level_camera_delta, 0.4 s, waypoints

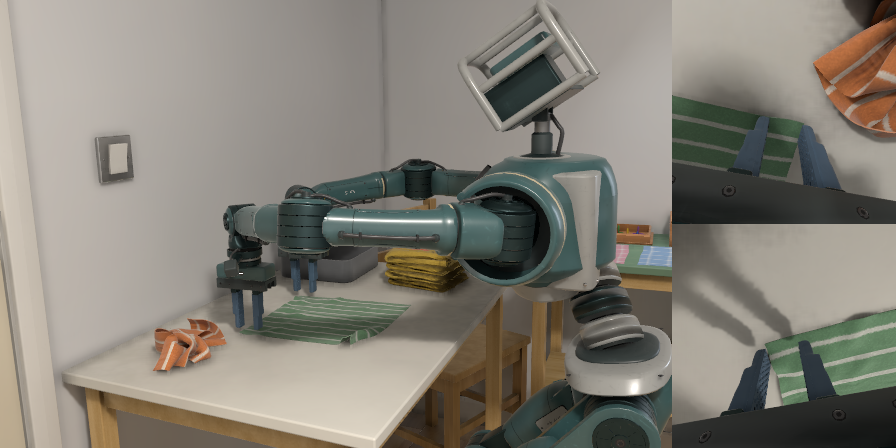R -89 427 1488, 0 100 0, 92 0 -40, 31. L -191 431 1255, 0 100 -1, -92 0 39, 31. Base. Camera 1237, -1 19 98, 100 4 0

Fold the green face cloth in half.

R497515496500500500500 L500513504500500500500 B500500500
